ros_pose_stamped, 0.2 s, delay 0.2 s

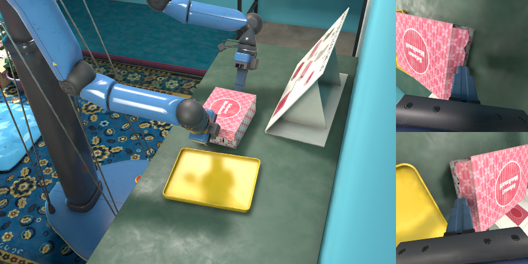R 497 -101 61, 9 57 -82, 12 81 58, 0. L 534 142 62, -8 -57 -82, 12 81 -57, 0. Base. Camera 764 -1058 956, -23 71 -66, 96 26 -5
right_pose: {position: {x: 0.4975, y: -0.1007, z: 0.0608}, orientation: {x: 0.070, y: 0.950, z: 0.303, w: 0.022}}
right_gripper: {position: 0.0000}
left_pose: {position: {x: 0.5343, y: 0.1422, z: 0.0616}, orientation: {x: -0.071, y: -0.951, z: 0.300, w: 0.019}}
left_gripper: {position: 0.0000}
base: {forward: 0.0000, left: 0.0000, turn_left: 0.000}

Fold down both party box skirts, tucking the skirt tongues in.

right_pose: {position: {x: 0.4989, y: -0.0899, z: 0.0553}, orientation: {x: 0.070, y: 0.951, z: 0.302, w: 0.022}}
right_gripper: {position: 0.0002}
left_pose: {position: {x: 0.5329, y: 0.1315, z: 0.0546}, orientation: {x: -0.071, y: -0.952, z: 0.299, w: 0.019}}
left_gripper: {position: 0.0001}
base: {forward: 0.0000, left: -0.0002, turn_left: 0.000}
